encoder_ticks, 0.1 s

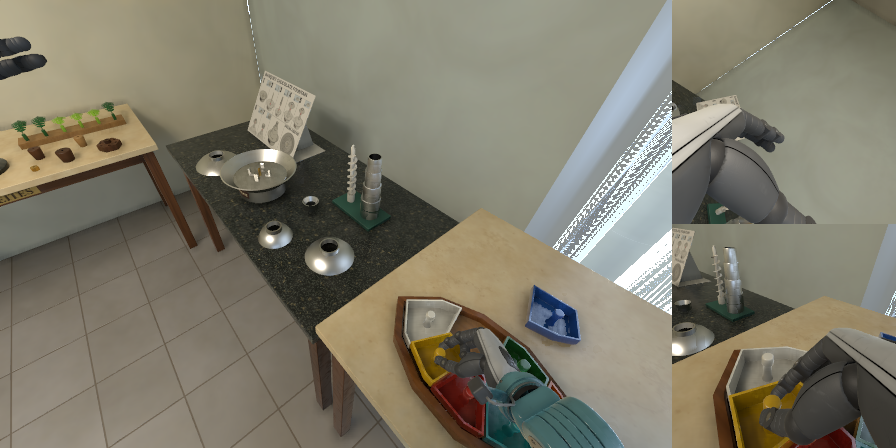R joints -7 30 -25 128 4 -55 72, 387 -129 73, 20 56 -80, 95 -31 2, 5, tips 16 31 124, 17 58 126, 7 45 63. L joints -1 43 62 131 94 -61 88, 365 400 529, 54 -83 17, -84 -53 9, 96, tips 15 12 123, 21 -106 124, 4 -106 125. Torso joints 388. Base. Camera 124 17 609, 71 15 -69, 20 -98 0
1968,2386,1762,3507,2098,1424,2868,5,16,31,124,17,58,126,7,45,63,2034,2542,2750,3536,3115,1349,3052,96,15,12,123,21,-106,124,4,-106,125,388,0,0,2048

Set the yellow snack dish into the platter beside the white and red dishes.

1965,2383,1761,3497,2095,1436,2867,0,18,46,119,19,43,120,7,45,63,2034,2542,2750,3537,3116,1349,3052,96,15,12,123,21,-106,124,4,-106,125,388,0,0,2048
